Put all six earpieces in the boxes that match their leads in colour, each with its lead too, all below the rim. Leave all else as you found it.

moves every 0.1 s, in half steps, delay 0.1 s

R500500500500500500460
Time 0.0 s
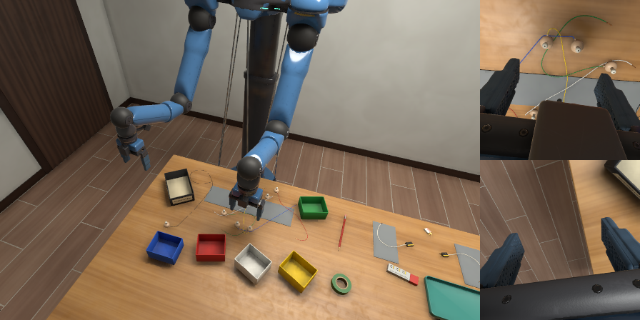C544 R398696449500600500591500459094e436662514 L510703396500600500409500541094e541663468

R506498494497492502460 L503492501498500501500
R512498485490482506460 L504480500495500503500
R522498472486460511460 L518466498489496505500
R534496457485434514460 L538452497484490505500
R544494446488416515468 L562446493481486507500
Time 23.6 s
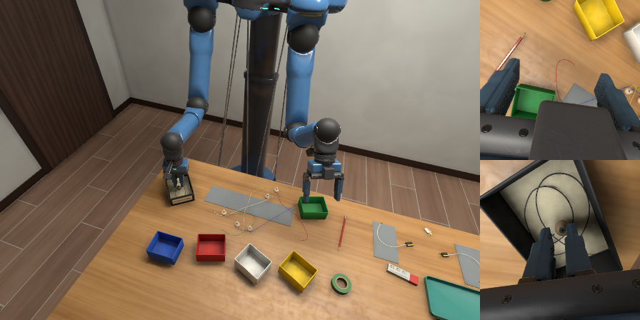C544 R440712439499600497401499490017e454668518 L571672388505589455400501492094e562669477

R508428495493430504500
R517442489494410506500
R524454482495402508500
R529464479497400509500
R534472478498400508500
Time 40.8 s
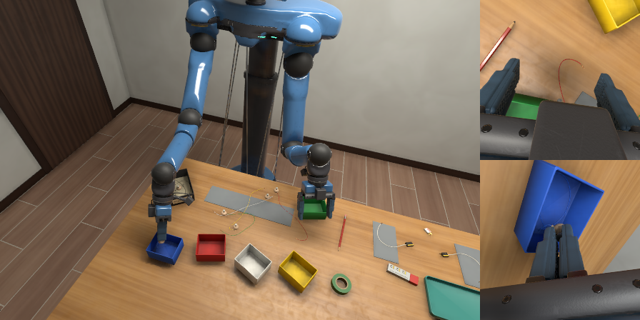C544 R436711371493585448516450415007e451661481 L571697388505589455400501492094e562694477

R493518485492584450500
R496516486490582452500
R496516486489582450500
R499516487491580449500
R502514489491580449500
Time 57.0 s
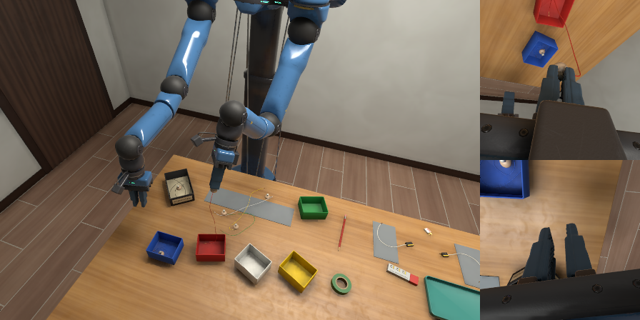C544 R417689393496599485400497505017e440625479 L482659387478590464519468407007e530652463

L494552502504530483500
L495552496497552476500
L497552492492570472500
L497548488489578472500
L500548486488580474500
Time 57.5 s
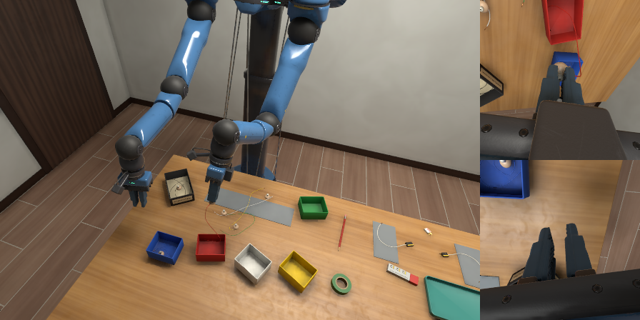C544 R417689393496599485400497505017e440625479 L481673385482594471463466413007e530652464

L501548483488580474500
L503548482487580473500
L503544479487582475500
L505542478487582475500
L506538480485580476500
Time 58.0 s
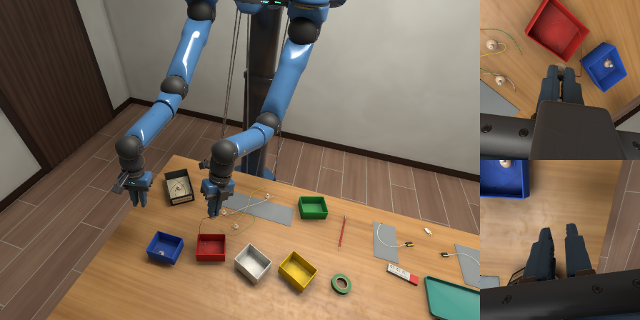C544 R417689393496599485400497505017e440625479 L482687379484595473407476470007e530651462

L504536481485580476500
L506534480487582475500
L508532478487580475500
L509532480488580477500
L510532482488580477500
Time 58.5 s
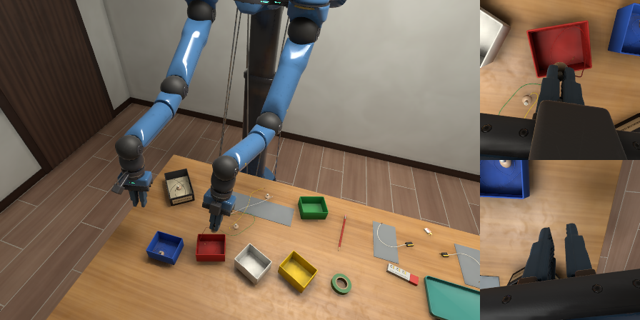C544 R417689393496599485400497505017e440625479 L483697374485595473411499547007e531649459

L510530482487582475500
L513528482487582475500
L514526484488580477500
L512526485488580477500
L507524486485582476500
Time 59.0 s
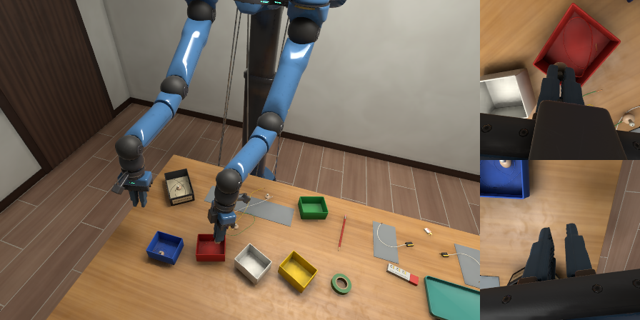C544 R417689393496599485400497505017e440625479 L487705369486595473472522593007e531646456

L501524487485582476500
L496524491487582475500
L494522494488584474500
L491520497488584477500
L487518499488584477500
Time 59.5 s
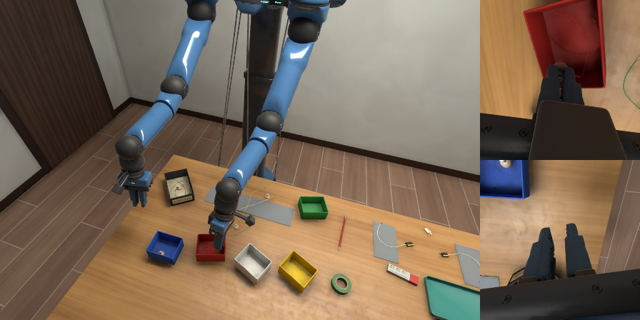C544 R417689393496599485400497505017e440625479 L486712366486595473552531580007e530643453

L484518501488582477500
L483514504488582477500
L487514506488582477500
L487514506489580479500
L489514505487578480500
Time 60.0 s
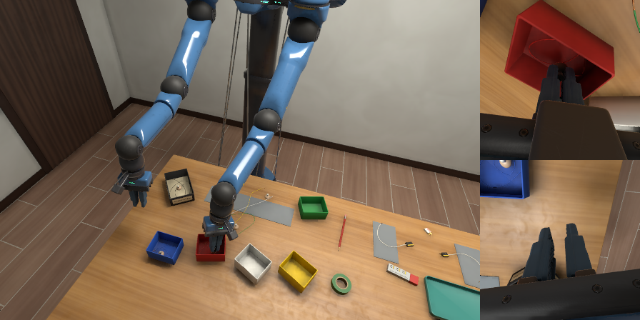C544 R417689393496599485400497505017e440625479 L481716367486595473597519514007e527640451

L491512504488572481500
L492512505492560484500
L495504503494534490500
L498500501
L500500500500502500500
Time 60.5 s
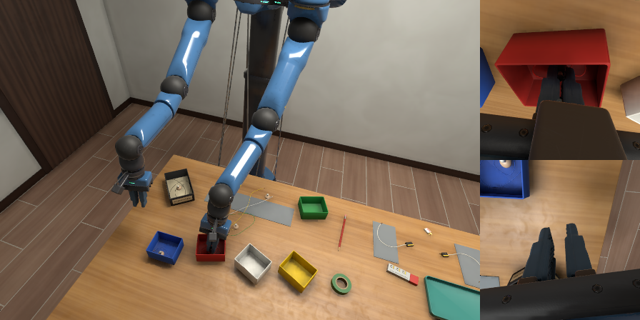C544 R417689393496599485400497505017e440625479 L480719368485595473595506470007e526639451

hold
L500498500
hold
L501500502500500500510
hold
L500498500
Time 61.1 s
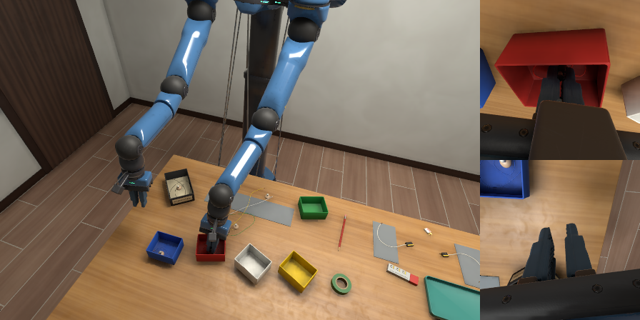C544 R417689393496599485400497505017e440625479 L480719368485595473595506470007e525638450

hold
hold
hold
L501498502
L503486505502500499500
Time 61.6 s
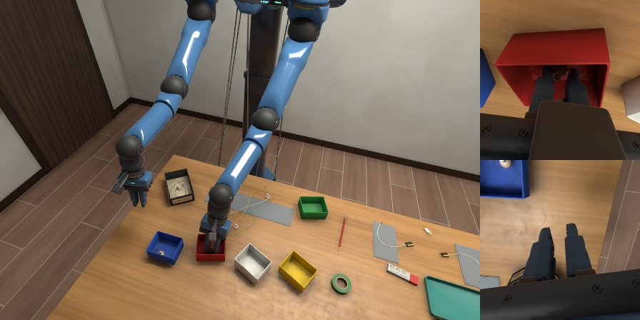C544 R417689393496599485400497505017e440625479 L480719368485595473595506470017e526639450

L504468509505498497500
L509442518509492496500
L513422527513486499500
L516416544515478497500
L520420561517472496500
